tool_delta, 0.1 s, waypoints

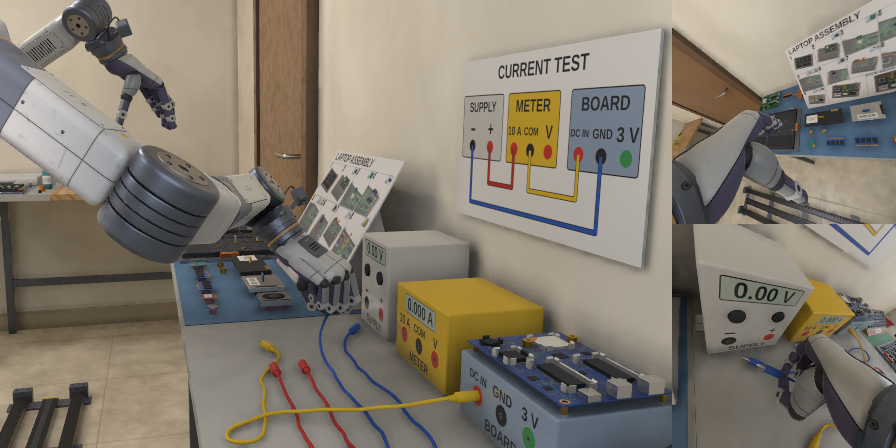R -2 303 981, 11 98 14, 89 -3 -46, 0, tips 17 37 106, 20 52 107, 7 44 66, -10 40 58, -21 40 53. L -382 11 1336, 0 100 0, -70 0 -71, 96, tips 15 12 123, 21 -106 124, 4 -106 125, -13 -107 122, -28 -104 102. Base. Camera 1138, 0 16 99, 100 -1 0

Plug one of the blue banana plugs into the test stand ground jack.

R445554481499505523500t502511494i502490494m500501497r499502498l500501499 L500500500 B500500500
